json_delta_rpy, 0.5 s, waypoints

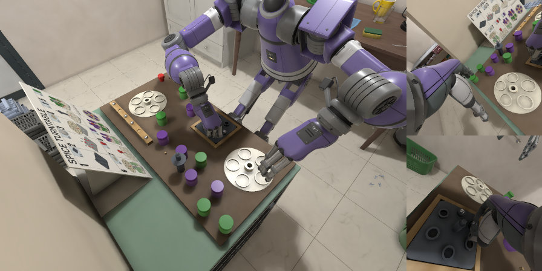R 496 83 34, 0 0 -100, 18 98 0, 2, tips 18 34 106, 19 57 108, 7 45 65, -10 42 57. L 525 363 202, 0 0 -100, -93 38 -1, 96, tips 15 12 123, 21 -106 124, 4 -106 125, -13 -107 122. Base. Camera 845 431 652, -41 -47 -79, -73 68 -3

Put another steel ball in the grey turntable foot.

{"right": {"position": {"x": 0.0, "y": 0.5, "z": -4.0}, "grip": 0.04, "thumb": {"thumb_x": 0.0, "thumb_y": -1.5, "thumb_z": 0.0}, "index": {"index_x": 0.1, "index_y": 1.0, "index_z": 0.0}, "middle": {"middle_x": 0.0, "middle_y": 0.1, "middle_z": 0.0}, "ring": {"ring_x": 0.0, "ring_y": 0.0, "ring_z": -0.1}}, "left": {"position": {"x": -0.2, "y": -0.1, "z": -0.2}}, "base": {"forward": -0.2, "left": 0.2, "turn_left": 0.0}}
